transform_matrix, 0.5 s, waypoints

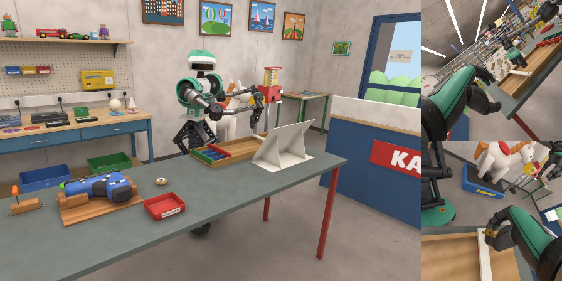R 462 37 122, 1 1 -100, -50 87 1, 17, tips 15 31 124, 24 61 125, 6 64 125, -10 43 56, -22 41 51. L 398 366 244, 32 -47 -82, -47 67 -57, 50, tips 15 -14 124, 24 -79 125, 6 -79 125, -10 -40 66, -21 -39 59. Base. Camera 1039 -1896 697, -41 85 -33, 90 44 2
right matrix: -0.867 -0.497 0.005 0.462 -0.497 0.867 0.011 0.037 -0.010 0.006 -1.000 0.122; gripper: 0.017; thumb: 0.015 0.031 0.124; index: 0.024 0.061 0.125; middle: 0.006 0.064 0.125; ring: -0.010 0.043 0.056; little: -0.022 0.041 0.051
left matrix: -0.823 -0.466 0.324 0.398 -0.568 0.673 -0.474 0.366 0.003 -0.574 -0.819 0.244; gripper: 0.050; thumb: 0.015 -0.014 0.124; index: 0.024 -0.079 0.125; middle: 0.006 -0.079 0.125; ring: -0.010 -0.040 0.066; little: -0.021 -0.039 0.059
base: 0.000 0.000 0.000

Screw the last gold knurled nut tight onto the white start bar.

right matrix: -0.868 -0.497 0.004 0.463 -0.497 0.868 0.015 0.035 -0.011 0.011 -1.000 0.121; gripper: 0.001; thumb: 0.015 0.046 0.119; index: 0.023 0.052 0.122; middle: 0.006 0.056 0.122; ring: -0.010 0.042 0.056; little: -0.021 0.041 0.052
left matrix: -0.823 -0.467 0.322 0.399 -0.567 0.675 -0.471 0.363 0.003 -0.571 -0.821 0.244; thumb: 0.015 -0.015 0.124; index: 0.024 -0.080 0.125
base: -0.003 0.008 0.024
